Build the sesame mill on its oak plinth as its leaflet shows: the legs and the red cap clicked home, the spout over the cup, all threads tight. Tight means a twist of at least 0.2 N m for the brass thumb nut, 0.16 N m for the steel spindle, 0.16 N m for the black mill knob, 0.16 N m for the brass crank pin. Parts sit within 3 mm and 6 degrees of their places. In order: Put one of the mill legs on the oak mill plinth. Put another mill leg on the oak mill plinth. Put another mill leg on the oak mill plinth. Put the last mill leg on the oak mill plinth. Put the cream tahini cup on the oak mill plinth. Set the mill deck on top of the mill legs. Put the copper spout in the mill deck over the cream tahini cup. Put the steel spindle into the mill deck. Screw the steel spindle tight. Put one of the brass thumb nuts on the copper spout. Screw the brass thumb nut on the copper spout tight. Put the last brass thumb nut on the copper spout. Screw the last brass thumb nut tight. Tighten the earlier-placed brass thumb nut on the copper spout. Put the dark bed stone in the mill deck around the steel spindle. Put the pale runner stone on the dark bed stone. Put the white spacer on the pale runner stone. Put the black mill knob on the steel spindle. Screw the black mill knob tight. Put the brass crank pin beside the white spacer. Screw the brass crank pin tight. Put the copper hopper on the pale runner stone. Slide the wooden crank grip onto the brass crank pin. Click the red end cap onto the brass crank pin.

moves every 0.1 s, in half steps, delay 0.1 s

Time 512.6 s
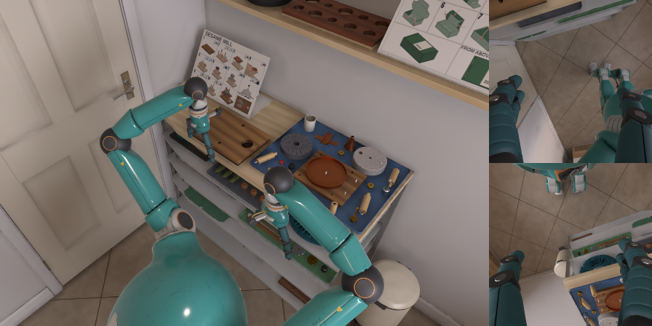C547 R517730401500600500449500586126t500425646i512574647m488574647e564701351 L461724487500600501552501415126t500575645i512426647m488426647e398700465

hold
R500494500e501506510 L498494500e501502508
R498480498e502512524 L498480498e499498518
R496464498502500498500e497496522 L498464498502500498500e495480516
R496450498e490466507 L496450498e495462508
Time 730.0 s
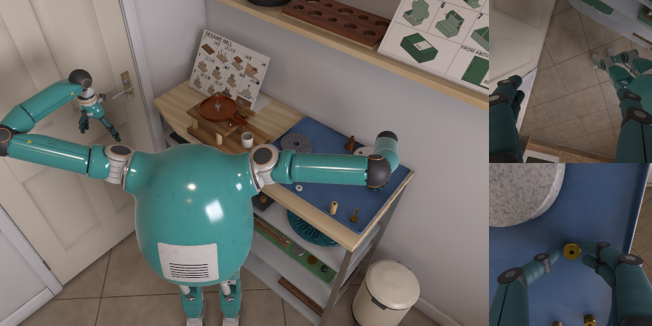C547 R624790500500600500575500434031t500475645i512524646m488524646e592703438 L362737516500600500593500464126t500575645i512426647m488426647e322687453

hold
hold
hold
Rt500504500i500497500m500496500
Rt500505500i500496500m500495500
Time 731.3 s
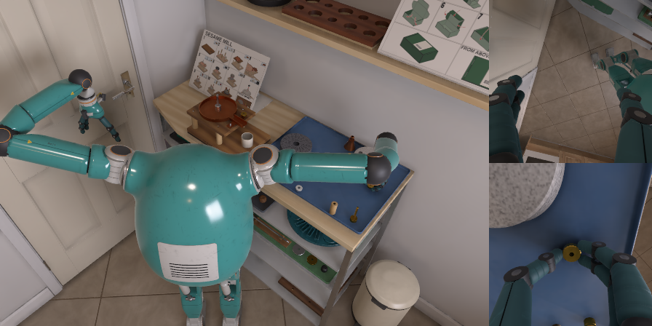C547 R624791500500600500575501434020t500481646i512518647m488518647e592702439 L362737516500600500593500464126t500575645i512426647m488426647e322687453

R500498500t500511496i500493497m500492497
R498486500
R494472502500498500500i500492497
R479456509500486500500m500492497
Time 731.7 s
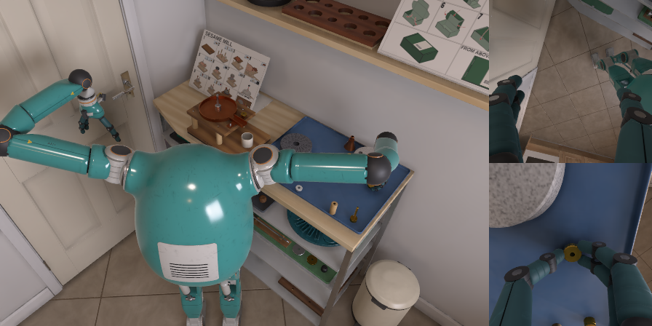C547 R623790500500600501575501434017t500484645i512518646m488517646e592702439 L362737516500600500593500464126t500575645i512426647m488426647e322687453

R455446519500470500500
R422452531500450500500t500510496m500491497e497502488
R398462543498434500500i500491497e500500498
R385468549498426500500t500511496e505498516
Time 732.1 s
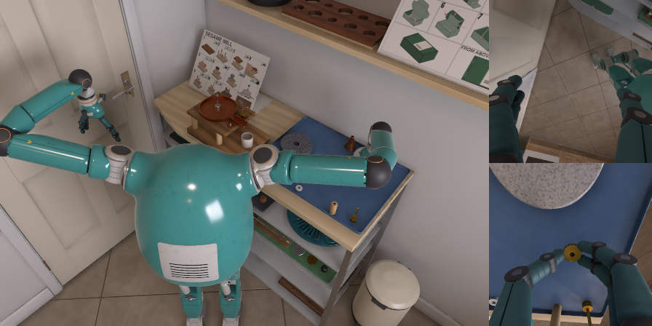C547 R614780504500600501587501451017t500484645i512518646m488517646e591702435 L362737516500600500593500464126t500575645i512426647m488426647e322687453

R381470550500424500500t500512495i500490497m500490497e506496528
R381470550500424502500t500513494i500489496m500489496e509494540
R383472548498424502500
R383468550500424502500
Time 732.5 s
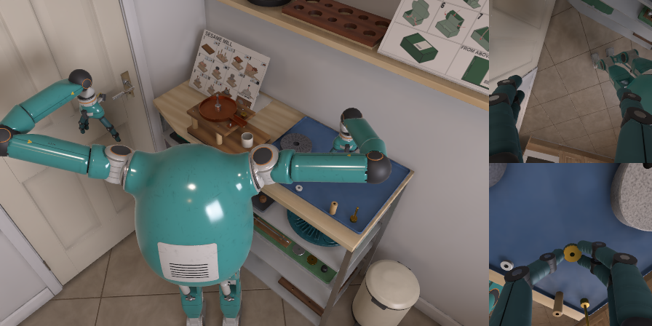C547 R589773515500600500600500505016t500484645i512517646m488517646e592701441 L362737516500600500593500464126t500575645i512426647m488426647e322687454

R381472548500424502500t500513495
R381470550500424502500
R381470550500424500500
R383470550500424500500
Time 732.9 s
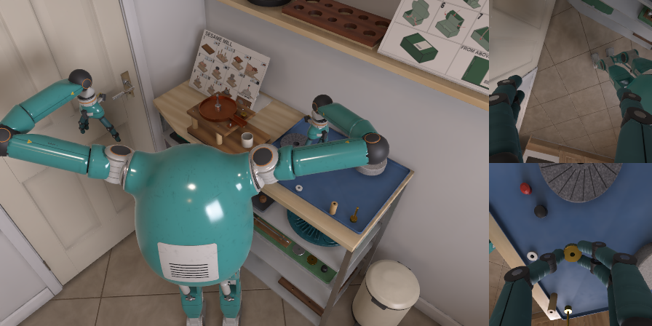C547 R563767525500600500581500559016t500484645i512517646m488517646e593696457 L362737516500600500593500464126t500575645i512426647m488426647e322687454

R383470550500424502500
R381468550500424502500e461464607
R381468548500424502500e449460607
R383470548500424502500e438464604
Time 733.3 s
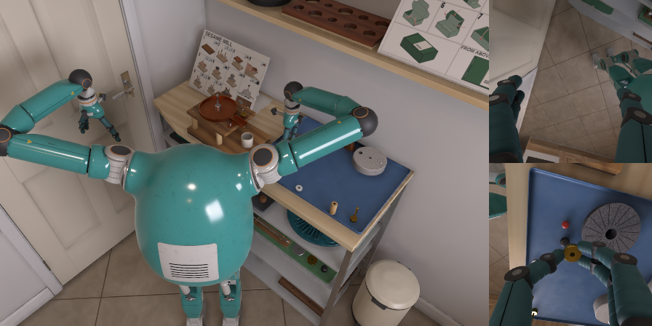C547 R538760536500600500537500593016t500484645i512517646m488516646e587689481 L362737516500600500593500464126t500575645i512426647m488426647e322687454

R383474550500424500500e430470603
R383468552500424500500e424474595
R383470550500424502500e416482590
R381474548500424502500e411488582
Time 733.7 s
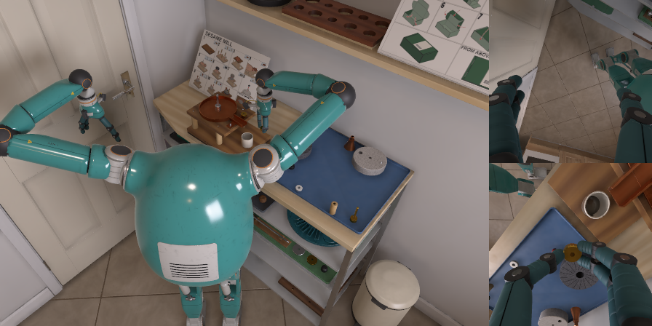C547 R513754546501600500481501598016t500484645i512517646m488516646e572682503 L362737516500600500593500464126t500575645i512426647m488426647e322687454

R385484547500426500500e409498578
R400500542500434500500e418508565
R422516533500448502500
R453522519502468502500
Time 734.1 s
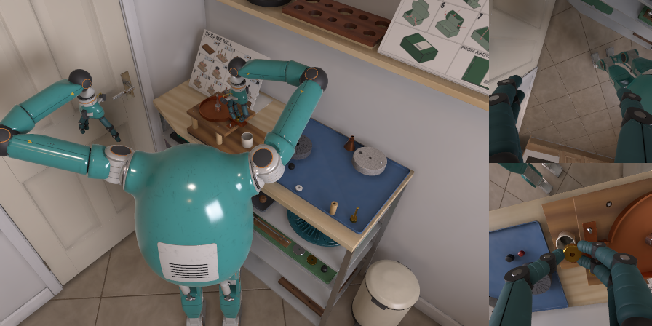C547 R489751556501600499433501574016t500484645i512517646m488516646e553681520 L362737517500600500593500464126t500575645i512426647m488426647e322687454

R480524507502486502500
R496514502
R500506500
hold
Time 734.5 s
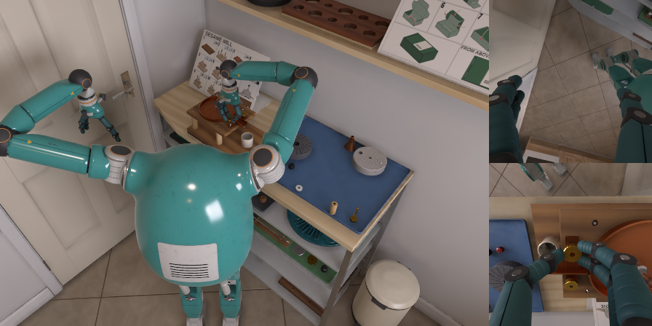C547 R482755559500600500422500563016t500484645i512517646m488516646e548684524 L362737516500600500593500464126t500575645i512426647m488426647e322687453

hold
hold
R500502500
R500506500
R502510500
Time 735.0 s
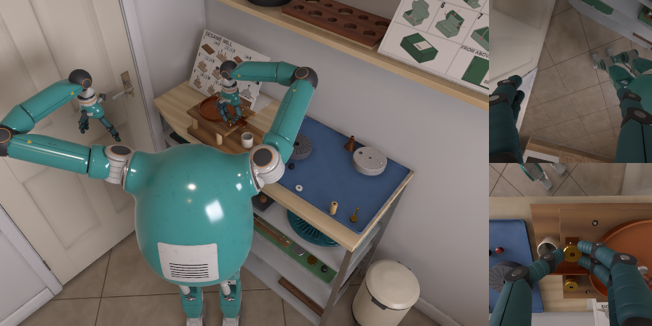C547 R482755559500600500423500563016t500484645i512517646m488516646e548684524 L362737516500600500593500464126t500575645i512426647m488426647e322687453

R502510500
R502510500
R500510500
R500510500
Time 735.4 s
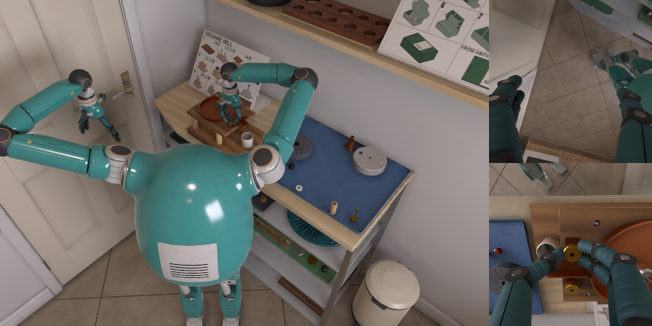C547 R483757559500600500423500563016t500484645i512517646m488516646e548685524 L362737516500600500593500464126t500575645i512426647m488426647e322687453

R500510500
R500510500
R500508500
R500506500
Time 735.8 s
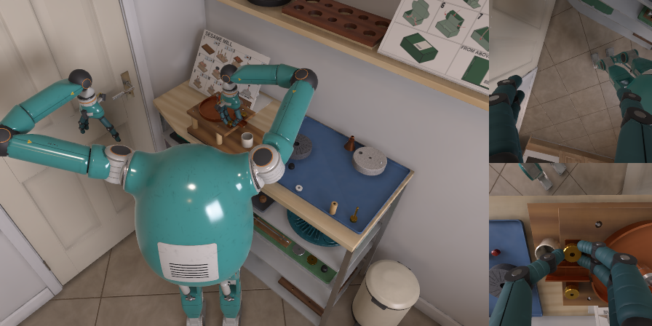C547 R483759559500600500423500563016t500484645i512517646m488516646e548686525 L362737516500600500593500464126t500575645i512426647m488426647e322687453

R500504500
hold
hold
R500504498500548500500t500520491i500483493m500484494e494488496
R500504498500596500500t500526487i500479491m500480492
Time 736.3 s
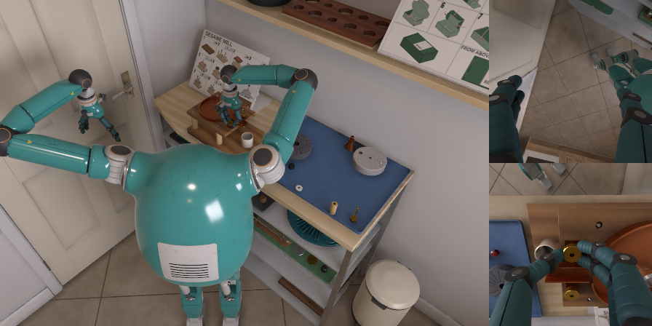C547 R482760559500600500425500566016t500484645i512517646m488516646e548686525 L362737516500600500593500464126t500575645i512426647m488426647e322687453

R498504498500616500500
R498504498500618500500i500478491m500480492e488478497
R498504498500620500500m500481492
R498504498498620500500e486478495
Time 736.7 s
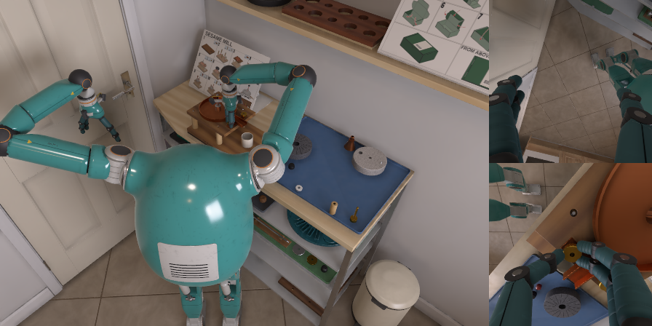C547 R482760559500600501499499600014t500484645i512516645m488514645e546682524 L362737516500600500593500464126t500575645i512426647m488426647e322687454

R496504500498620500500
R496504500500620500500e482476493
R496504500500618502500
R496504502500618502500e482476493
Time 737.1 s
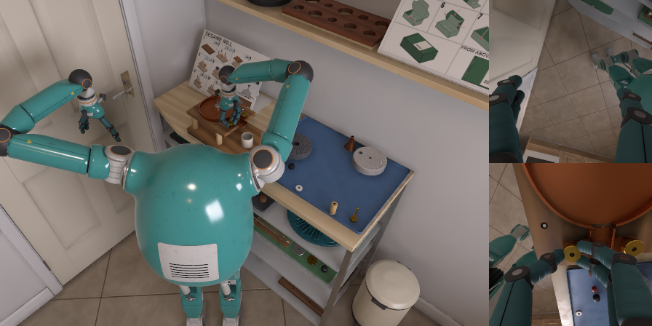C547 R482760558501600501577499564014t500484645i512517646m488515645e543677523 L362737516500600500593500464126t500575645i512426647m488426647e322687454

R498504502498620500500
R498504502498620500500e476474494
R498504502500618500500
R500504502500618500500
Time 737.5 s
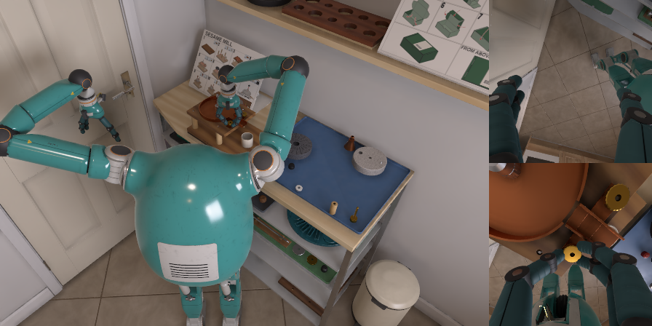C547 R481760559501600500598499483014t500484645i512517645m488515646e538672521 L362737516500600500593500464126t500575645i512426647m488426647e322687454

R500504502500618502500e471472488
R500504502500618502500
R502504502500620500500
R502504502498620500500
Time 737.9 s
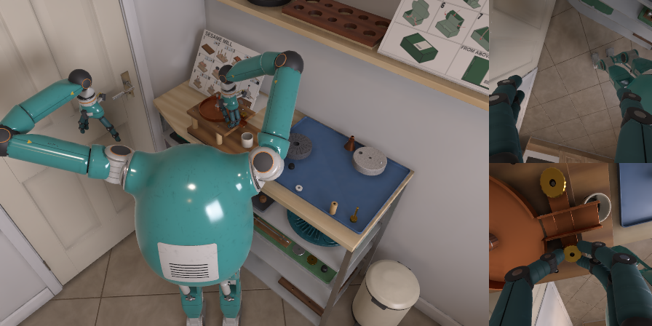C547 R482760560500600501550500413014t500484645i512517646m488515646e533666518 L362737516500600500593500464126t500575645i512426647m488426647e322687453

R502504502498618500500e465474486
R502504500500618500500
R502504500500618500500
R502504498500618500500
